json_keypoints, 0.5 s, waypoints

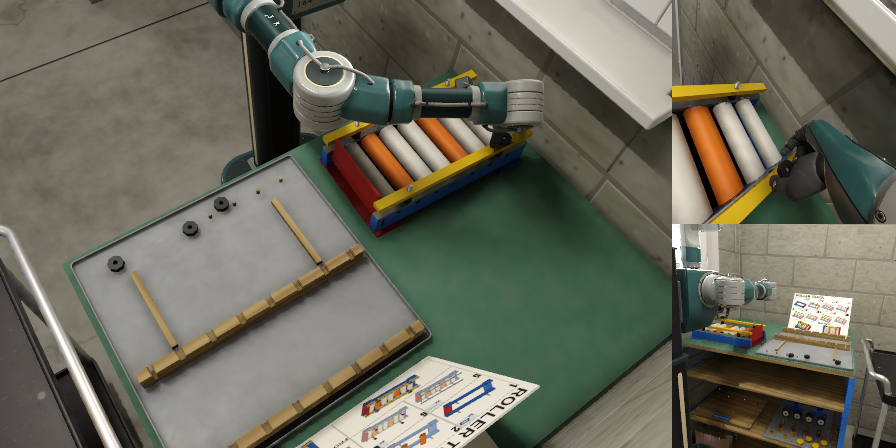R 503 205 111, -1 0 -100, -54 84 0, 19, tips 15 23 125, 15 71 126, 6 43 74, -10 40 66, -21 39 59. Base. Camera 972 -501 1013, -42 30 -86, 50 86 5
{"arm": {"points": [503.7, 204.8, 231.0, 513.4, 188.4, 111.0, 492.6, 221.2, 111.1], "thumb": [15.3, 23.3, 124.6], "index": [15.2, 70.9, 125.6], "middle": [6.1, 43.3, 73.7], "ring": [-10.2, 40.5, 65.6], "little": [-21.1, 39.2, 59.3]}, "base": [0.0, 0.0, 0.000]}

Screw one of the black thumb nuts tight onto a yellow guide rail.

{"arm": {"points": [522.2, 200.2, 230.7, 531.8, 184.0, 110.6, 511.3, 216.5, 110.8], "thumb": [15.0, 23.2, 124.6], "index": [15.2, 70.3, 125.5], "middle": [6.1, 43.4, 73.9], "ring": [-10.3, 40.4, 65.7], "little": [-20.7, 39.3, 59.3]}, "base": [0.1, 0.1, 0.000]}
